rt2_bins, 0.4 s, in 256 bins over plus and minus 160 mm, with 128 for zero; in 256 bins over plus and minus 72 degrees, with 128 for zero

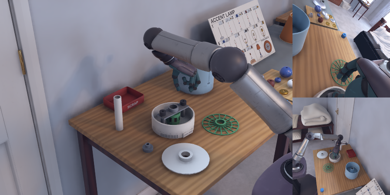R 560 -11 137, 2 0 -100, -68 -73 -1, 30, tips 15 24 124, 23 69 125, 6 69 125, -10 40 66, -22 39 60. Base. Camera -273 967 867, 63 -59 -52, -69 -72 -2

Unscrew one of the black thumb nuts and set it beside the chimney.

0 124 137 121 128 128 116 175 128 128 128 128 128 128 128 128 128 128 128 128 128 128 128 128 128 128
